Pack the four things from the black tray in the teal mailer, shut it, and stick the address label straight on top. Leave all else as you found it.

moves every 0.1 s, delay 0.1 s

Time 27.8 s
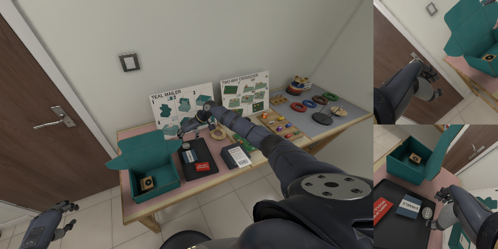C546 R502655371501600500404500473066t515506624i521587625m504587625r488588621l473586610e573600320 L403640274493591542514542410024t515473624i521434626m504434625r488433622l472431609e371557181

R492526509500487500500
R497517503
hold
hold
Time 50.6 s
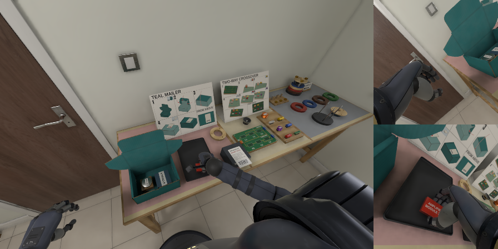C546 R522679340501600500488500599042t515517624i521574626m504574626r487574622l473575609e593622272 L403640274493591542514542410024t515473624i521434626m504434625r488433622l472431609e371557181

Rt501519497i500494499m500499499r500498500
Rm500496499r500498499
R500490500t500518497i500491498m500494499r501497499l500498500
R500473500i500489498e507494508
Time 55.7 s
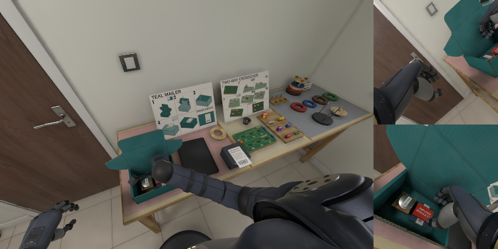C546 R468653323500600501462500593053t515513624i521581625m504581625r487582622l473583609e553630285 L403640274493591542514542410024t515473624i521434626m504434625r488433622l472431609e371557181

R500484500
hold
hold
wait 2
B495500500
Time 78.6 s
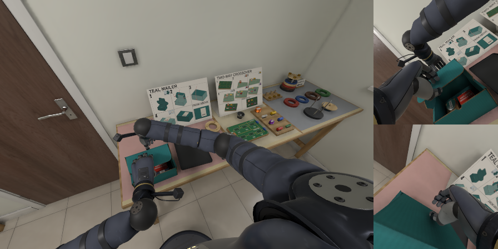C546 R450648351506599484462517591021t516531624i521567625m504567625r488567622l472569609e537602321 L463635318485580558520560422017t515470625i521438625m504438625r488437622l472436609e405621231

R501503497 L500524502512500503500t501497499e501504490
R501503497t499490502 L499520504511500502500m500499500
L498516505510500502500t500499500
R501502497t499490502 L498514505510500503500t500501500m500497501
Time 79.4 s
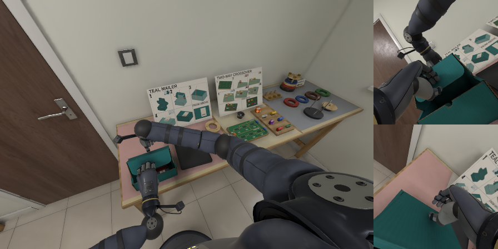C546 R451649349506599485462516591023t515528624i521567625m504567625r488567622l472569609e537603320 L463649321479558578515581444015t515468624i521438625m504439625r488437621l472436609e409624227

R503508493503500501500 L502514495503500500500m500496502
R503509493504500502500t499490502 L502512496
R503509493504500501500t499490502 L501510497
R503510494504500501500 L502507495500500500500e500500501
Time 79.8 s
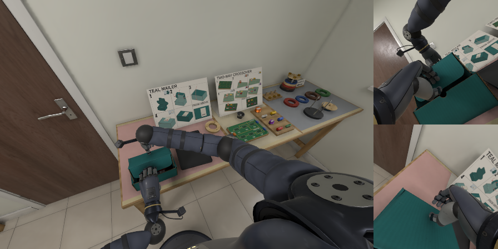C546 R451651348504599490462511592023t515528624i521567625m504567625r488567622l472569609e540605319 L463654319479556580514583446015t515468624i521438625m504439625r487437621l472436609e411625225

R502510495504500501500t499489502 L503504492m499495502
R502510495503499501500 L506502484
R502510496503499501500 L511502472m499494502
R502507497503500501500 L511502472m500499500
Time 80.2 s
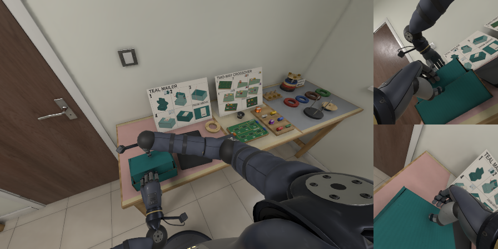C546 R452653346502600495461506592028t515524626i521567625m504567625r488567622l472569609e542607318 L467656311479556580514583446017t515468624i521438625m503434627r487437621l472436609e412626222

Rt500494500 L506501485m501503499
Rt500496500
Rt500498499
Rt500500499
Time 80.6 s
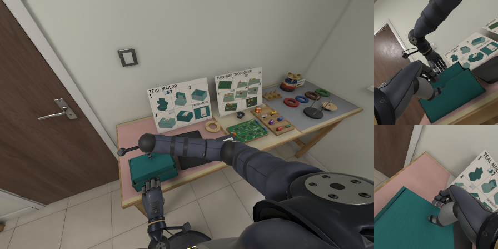C546 R452654346501600496461504592031t515521625i521567625m504567625r488567622l472569609e542608318 L468656307479556580514583446016t515468624i521438625m504437626r487437621l472436609e412627220

R501504499502500500500t500501499 L492498496498501500500
R502508496505499502500t500503500 L476493488495501499500
R502511495507498503500t500504500 L464491482492501499500e461479482
R501511496507499502500t500505500 L461490481491502498500e459474481
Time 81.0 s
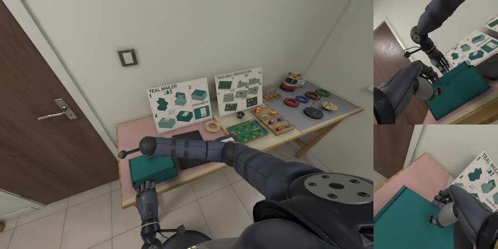C546 R452656345499600501460498592029t515523625i521567625m504567625r488567622l472569609e544609316 L459654303480561576514579440016t515468624i521438625m504437626r487437621l472436609e403622215

R500509499506500502500t500504500 L461490482491502498500e460471480
R500508501504500502500t501505500 L462490482491502498500e463468479
R501506501 L462490482491502498500e465465478
Rt502506500 L461490482491502498500e468461478
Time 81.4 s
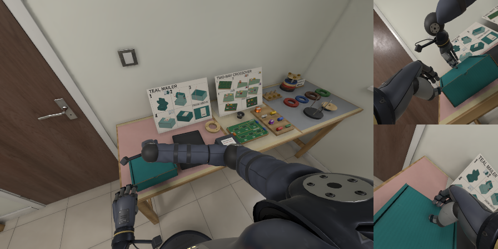C546 R452657345497600507460492591028t514524625i521567625m504567625r488567622l472569609e545611316 L443650294485572568515570430016t515468624i521438625m504437626r487437621l472436609e386608207

R501500502501500500500t502506499 L461490483491501499500e470459478
R501486501t502506499 L461491483491501499500e473456478
R507473498505501502500 L462491482491502498500
R518468494510502503500t500499500e520495505 L462489481492502498500
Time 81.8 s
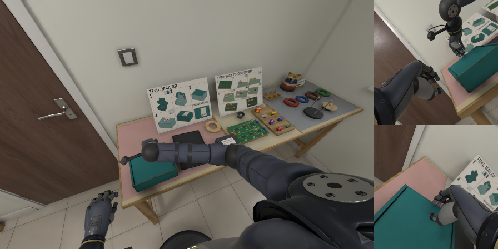C546 R454652344496599509460490591022t516530624i521567625m504567625r488567622l472569609e548610315 L427646285488581558514559421016t515468624i521438625m504437626r487437621l472436609e376589196

R531475490516502505500 L463489480492502498500
R542483490521503507500t499497500 L463489480491502498500
R548492489524504508500 L463490481491501499500
R548494489525504508500e548504483 L462490482491501499500
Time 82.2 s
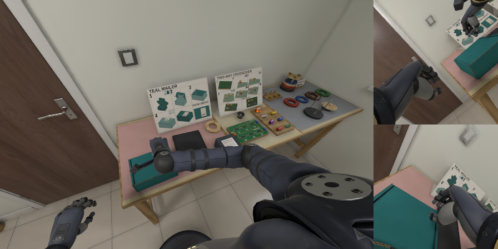C546 R467644342489594533465465587024t515528624i521567625m504567625r488567622l472569609e559610315 L413643278492587549514550414016t515468624i521438625m504437626r487437621l472436609e371573188

R548494489525504508500e545501483 L471493486493501499500
R548494489526504508500e542499481 L485496493497501499500
R548495489526504508500e538498481
R548496490526504509500e534496482
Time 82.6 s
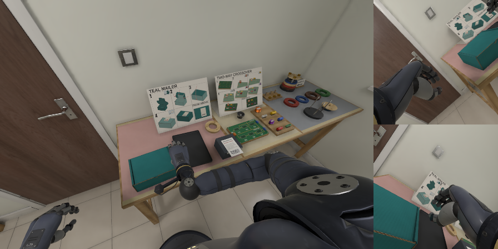C546 R490640338481570569478428566025t515527624i521567625m504567625r488567622l472569609e583611306 L403640273494590542513543410016t515468624i521438625m504437626r487437621l472436609e371557181

R548496491525504509500e529496483
R547496491526504508500e524495485
R536497492520503506500
R518499495510501503500
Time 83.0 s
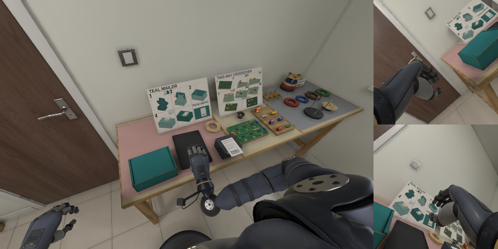C546 R508637334478540589490408539025t515527624i521567625m504567625r488567622l472569609e593609300 L403640273494590542513543411016t515468624i521438625m504437626r487437621l472436609e371557181

hold
hold
hold
hold
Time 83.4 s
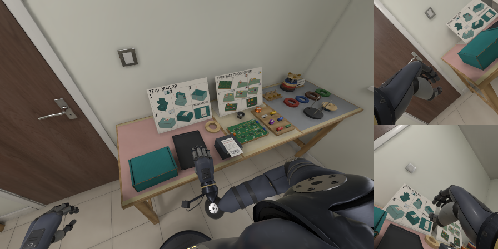C546 R509636334478538590491407537025t515527624i521567625m504567625r488567622l472569609e594609299 L403640273494590542513543411016t515468624i521438625m504437626r487437621l472436609e371557181

hold
L500499499
hold
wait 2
R525503500497499499500t500499500i500501500m500501500r500501500l500501500 L501500500
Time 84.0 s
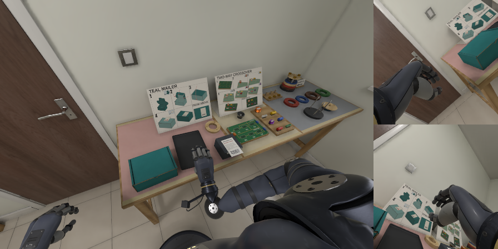C546 R509637334478538590491407537025t515527624i521567625m504567625r488567622l472569609e594609299 L403640273494590542513543410016t515468624i521438625m504437626r487437621l472436609e371557181

R551506500495498498500
R564506499493497498500
R564506499493497498500l500501500
R562507500493497498500e534452494
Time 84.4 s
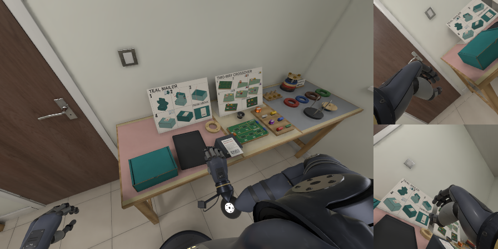C546 R530639334476545586487411544026t515526624i521567626m504567625r488568622l472570609e611592296 L403640273494590542513543411016t515468624i521438625m504437626r487437621l472436609e371557181

R560507500493497498500e529452494
R560506500493497498500e524454492
R561507500493497498500
R559511501493497498500
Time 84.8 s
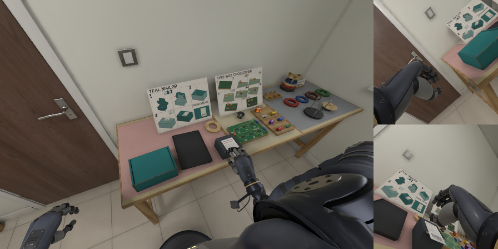C546 R556642334473555579482416552026t515526624i521567626m504567625r488568622l472570609e622572293 L404640273494590542513543410016t515468624i521438625m504437626r487437621l472436609e371557181

R552517502494498498500
R534526505496499498500
R515534508498499499500
R503538510
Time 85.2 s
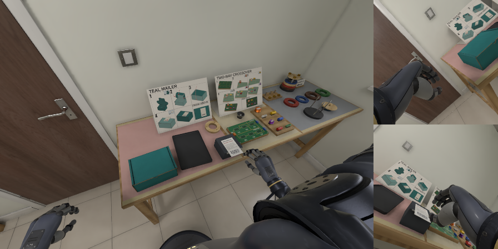C546 R574651335472561574479421557026t515526624i521567626m504567625r488568622l472570609e623571292 L403640273494590542513543411016t515468624i521438625m504437626r487437621l472436609e371557181

R498536509
R498522505
R499508501
hold
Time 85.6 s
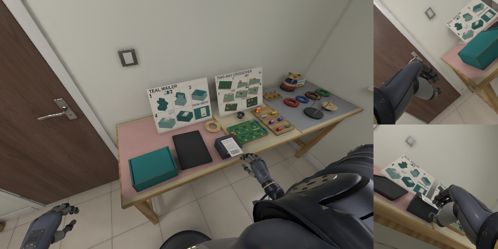C546 R574663338472561574479421557026t515526624i521567626m504567625r488568622l472570609e620580292 L403640273494590542513543410016t515468624i521438625m504437626r487437621l472436609e371557180

hold
hold
hold
R497499508 L500500500
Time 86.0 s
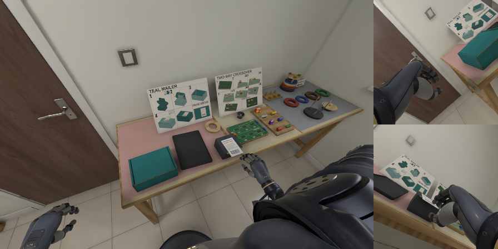C546 R574664338472561574478421557026t515526624i521567626m504567625r488568622l472570609e620580292 L403640273494590542513543411016t515468624i521438625m504437626r487437621l472436609e371557181

R494499516
R493499519
R493500517
R494500515
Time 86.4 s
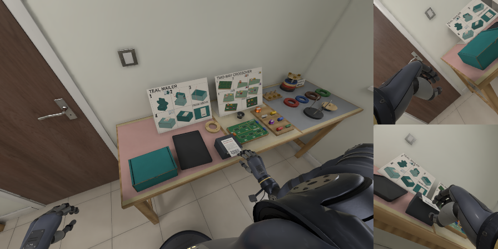C546 R571663345472561574478421557026t515526624i521567626m504567625r488568622l472570609e619580294 L403640273494590542513543411016t515468624i521438625m504437626r487437621l472436609e371557181

R495499513
R495499513
R496500512
R497500508
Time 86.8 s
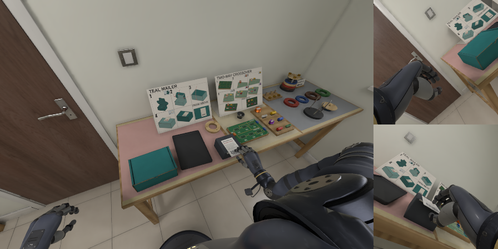C546 R569663351472561574478421557026t515526624i521567626m504567625r488568622l472570609e618581295 L403640273494590542513543411016t515468624i521438625m504437626r487437621l472436609e371557181

hold
hold
hold
hold
hold
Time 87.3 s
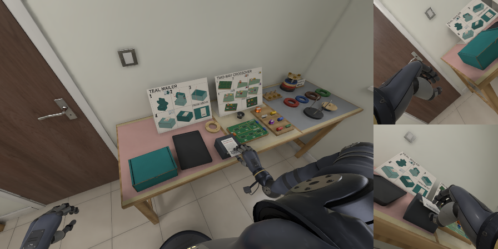C546 R569663351472561574478421557026t515526624i521567626m504567625r488568622l472570609e618581295 L403640273494590542513543410016t515468624i521438625m504437626r487437621l472436609e371557181

R500500499
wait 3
Rt500504500i500495500m500495500r500495500l500495500 Lt500507500i500493500m500493499r500493500l500493500
hold
Ri500494500r500495500l500495500
Rt500503500i500494500m500495500r500495500l500495500 Lm500498500
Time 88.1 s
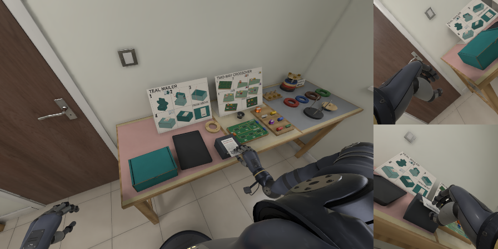C546 R569663351472561574478421557018t515530624i521563626m504563625r488564622l472566609e618581295 L403640273494590542513543411028t515475624i521431625m504431625r487431621l472429609e371557181

Rt500503500i500494500m500495500r500495500l500495500
Ri500494499m500495500r500495500l500495500
Rt500503500i500494499m500495500r500494500l500495500
Rt500503500i500495500m500495500r500495500l500495500
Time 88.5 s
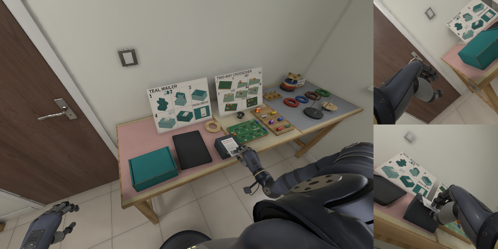C546 R569663351472561574478421557009t515533624i521555625m504557625r488557622l472560609e618581295 L403640273494590542513543411029t515475624i521431625m504430625r487430621l472429609e371557181

Rt500504500m500495500r500494500l500495500
Rt500504500i500496500m500495500l500495500
Rt500501500i500499500m501500500r500494500l500494500
Rt501506498i500497498m500499499
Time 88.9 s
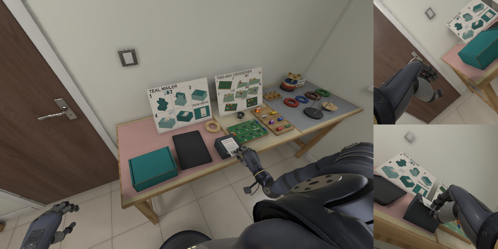C546 R569663351472561574478421557004t515534625i521552626m504553626r487551622l472553609e618581295 L403640273494590542513543411029t515475624i521431625m504430625r487430621l472429609e371557181

Rt501511496i500494497m500498498
Rt501514495i499493497m500497498r501497499
R500498500r501496498
R500494501i499493498m501496499l501499500
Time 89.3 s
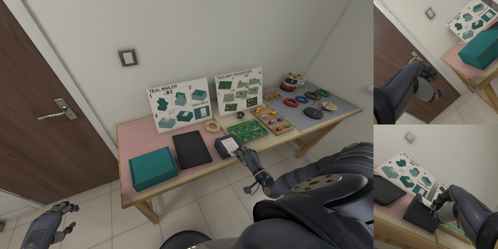C546 R569662351472561574478421557000t515538623i521551625m504553625r488550623l472550609e618581295 L403640273494590542513543411029t515475624i521431625m504430625r487430621l472429609e371557181

R500490501
R500488501m500497499
R500486501t501510497i500493497l500499500
R500485501i499492497
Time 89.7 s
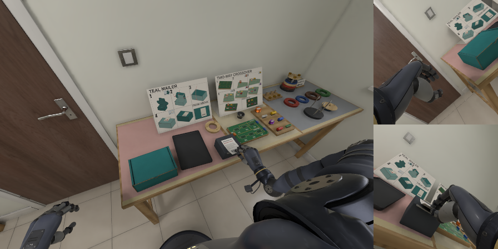C546 R569658352472561574478421557000t515539623i521551625m504551625r488547621l473549609e620576295 L403640273494590542513543410029t515475624i521431625m504430625r487430621l472429609e371557180

R499483502m500497499
R499481503
R499480503
R499479502
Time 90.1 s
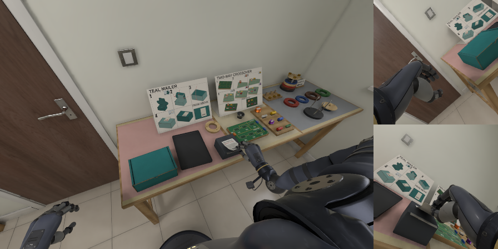C546 R568650353472561574478421558000t515540623i520550625m504551625r488546621l472549609e622570294 L403640273494590542513543411029t515475624i521431625m504430625r487430621l472429609e371557181

R499475500 L502500505499502501500
R500469497 L505501513497507502500
R492470494 L508501520495511502500
R475478491502500501500 L509500523495513502500
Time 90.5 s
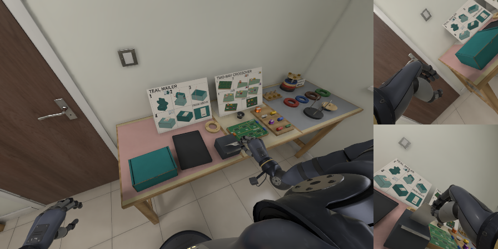C546 R567638352472561574478421558000t515540623i520550625m504551625r488546621l472549609e625560292 L405641278495592539504539408029t515475624i521431625m504430625r487430621l472429609e370560183

R461489490503499501500 L509500523496513502500
R453497490504499502500i500492497m501496498r500501500 L508500523496512502500
R451501490504499502500e487533513 L509500523495512503500
R450503490504499502500 L509500523496513503500
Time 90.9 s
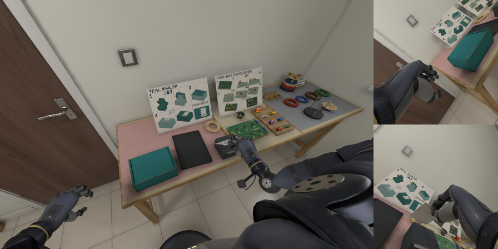C546 R551635348471558576480418554000t515539623i520550625m504551625r488546621l472549609e623566294 L409641286499594534488533407029t515475624i521431625m504430625r487430621l472429609e370564187

R450502491504499501500 L510500523496513502500
R450503490503500501500 L509500523495512502500
R450503489503499502500 L509500522495512503500
R450503489503499502500 L509501522496513503500
